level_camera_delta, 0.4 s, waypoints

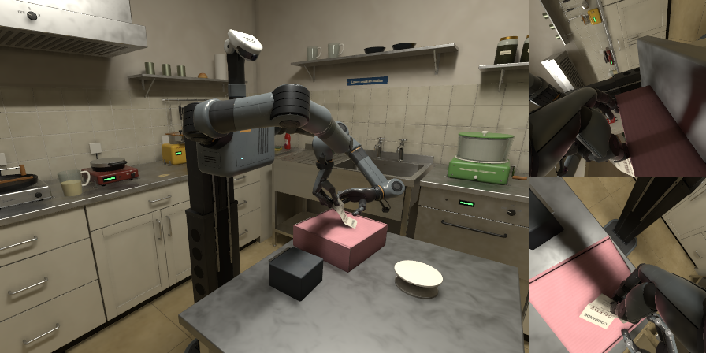R 250 361 940, 60 74 -31, -64 67 38, 0, tips 16 40 123, 24 51 125, 6 55 124, -13 48 121. L 320 418 1018, -65 36 -67, 74 14 -65, 58, tips 14 -11 123, 27 -87 125, 6 -85 124, -16 -85 121. Base. Camera 512, 0 26 97, 100 1 0

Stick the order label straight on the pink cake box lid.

R512471495501500501500t502511496i499491496m500498499r500500500 L501503500501500499501t503501500i500503500m500501500r500500500 B500500500
